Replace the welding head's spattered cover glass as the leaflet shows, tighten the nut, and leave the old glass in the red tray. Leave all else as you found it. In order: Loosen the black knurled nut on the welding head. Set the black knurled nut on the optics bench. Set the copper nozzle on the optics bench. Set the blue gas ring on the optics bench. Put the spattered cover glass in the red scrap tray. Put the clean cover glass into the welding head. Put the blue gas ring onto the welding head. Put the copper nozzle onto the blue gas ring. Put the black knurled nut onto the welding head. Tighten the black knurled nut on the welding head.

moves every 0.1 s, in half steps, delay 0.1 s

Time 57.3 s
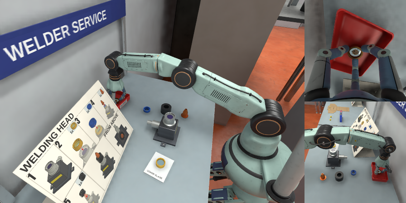C540 R452661444495600503582506444035t500474646i522513646m478513646e536593411

Rt500497500i503502500m497501500
Rt500496500i504502500m496502500
hold
Rt500498500i502501500
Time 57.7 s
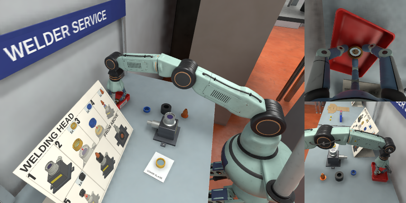C540 R452662444495600503582506444043t500470647i526515647m475514646e536593411

Rt500499500
Rm499501500
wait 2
R500478500
R502450499501500502500t500497500i502502500m497501500
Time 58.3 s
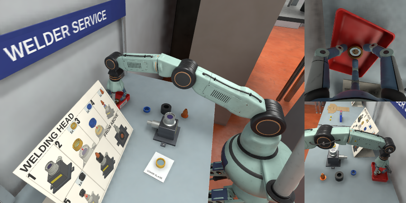C540 R452661444495600503582506444046t500469647i527515647m473516646e536593411

R515426494500502500500
R531416489497502495500
R555428479495504491500
R580452467495504491500
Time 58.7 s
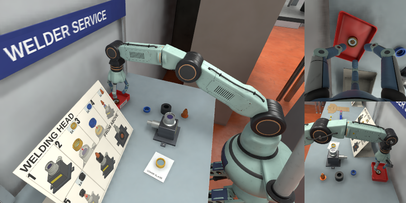C540 R457645443496600502582504443052t500466647i529517647m470516646e539584410

R593466457497504495500
R592476451
R585480439
R573480427
